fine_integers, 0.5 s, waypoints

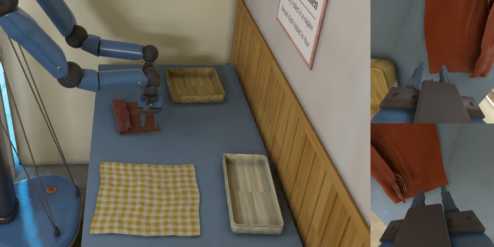R 573 -75 42, 0 1 -100, 100 -2 0, 42. L 575 130 42, 0 0 -100, -100 2 0, 42. Base. Camera 493 -1739 1201, 11 81 -57, 99 -10 6
57278,-7458,4159,-22369,-21958,-2,4209,57518,12968,4191,21989,-22401,-49,4200,0,0,0

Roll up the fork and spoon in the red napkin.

58544,-6171,1287,-20220,-23952,9,4209,55266,14722,1266,23891,-20371,-23,4200,-14,16,2
